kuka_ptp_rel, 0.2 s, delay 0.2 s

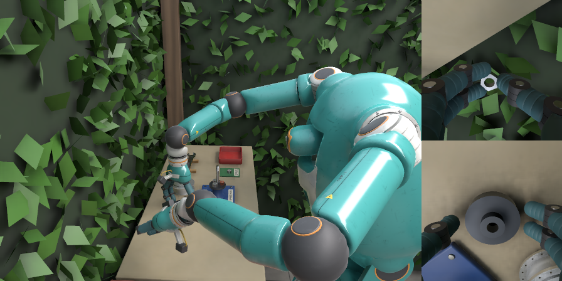R joints 80 33 -69 77 -104 85 -85, 519 -66 24, 0 1 -100, 82 -58 -1, 65, tips 0 -42 145, 12 40 147, -12 41 147. L joints 63 69 -67 111 -142 31 121, 569 164 93, 66 -44 -61, 67 71 22, 6, tips 0 13 145, 12 -9 147, -12 -12 146. Torso joints 469. Base. Camera 355 895 652, 6 -92 -39, -100 -6 -1

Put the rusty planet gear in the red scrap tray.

R: PTP_REL {A1 3.42, A2 1.80, A3 1.93, A4 1.89, A5 3.13, A6 3.82, A7 0.86}
R: GRIP(28.1)
R: SET_thumb({thumb_x 0.0, thumb_y 7.8, thumb_z 0.0})
R: SET_index({index_x 0.0, index_y -8.5, index_z 0.1})
R: SET_middle({middle_x 0.0, middle_y -8.3, middle_z 0.0})
L: GRIP(0.0)
